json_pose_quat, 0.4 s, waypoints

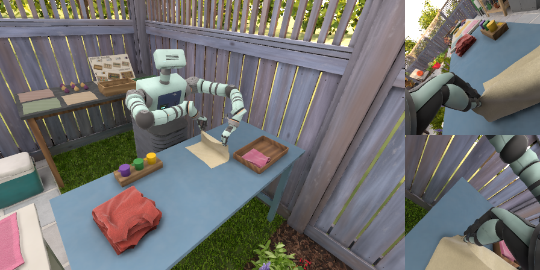R 408 64 117, 2 4 -100, 27 96 5, 0, tips 12 33 105, 18 39 105, 4 40 106. L 621 47 117, -1 0 -100, -19 98 0, 0, tips 13 -33 105, 19 -43 106, 4 -42 106. Base. Camera 1215 -728 775, -60 60 -53, 68 73 4
{"right": {"position": [0.408, 0.064, 0.117], "rotation": [0.006, 0.137, 0.990, 0.023], "gripper": 0.000, "thumb": [0.012, 0.033, 0.105], "index": [0.018, 0.039, 0.105], "middle": [0.004, 0.040, 0.106]}, "left": {"position": [0.621, 0.047, 0.117], "rotation": [0.003, 0.095, -0.995, 0.000], "gripper": 0.000, "thumb": [0.013, -0.033, 0.105], "index": [0.019, -0.043, 0.106], "middle": [0.004, -0.042, 0.106]}, "base": [0.000, 0.000, 0.000]}

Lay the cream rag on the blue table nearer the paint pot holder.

{"right": {"position": [0.405, -0.006, 0.070], "rotation": [0.006, 0.124, 0.992, 0.021], "thumb": [0.016, 0.063, 0.091], "index": [0.015, 0.023, 0.095], "middle": [0.004, 0.028, 0.099]}, "left": {"position": [0.618, -0.017, 0.070], "rotation": [0.002, 0.107, -0.994, 0.000], "thumb": [0.017, -0.062, 0.090], "index": [0.015, -0.024, 0.096], "middle": [0.004, -0.031, 0.099]}}
